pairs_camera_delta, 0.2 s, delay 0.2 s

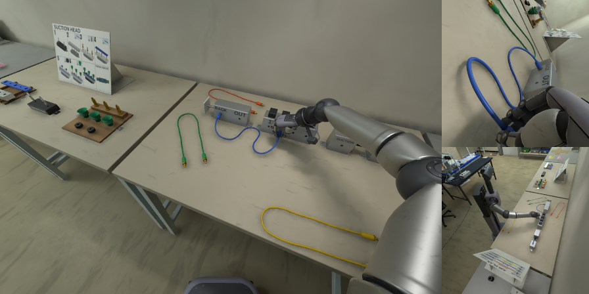R 231 -50 692, 4 48 87, -90 -36 24, 6, tips 13 27 105, 19 44 105, 3 49 106, -8 36 47. Base. Head 0 49. Camera 1384, 0 -66 -75

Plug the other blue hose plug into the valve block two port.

position x=+10 y=-10 z=+9 rotation rx=+0.2 ry=+0.2 rz=+0.1 grip=-6 thumb thumb_x=+3 thumb_y=+29 thumb_z=-14 index index_x=-3 index_y=-14 index_z=-7 middle middle_x=+2 middle_y=-16 middle_z=-8 ring ring_x=-1 ring_y=+1 ring_z=-1 | base forward=+0 left=+0 turn_left=+0.0 | head pan=+0.1 tilt=+0.0
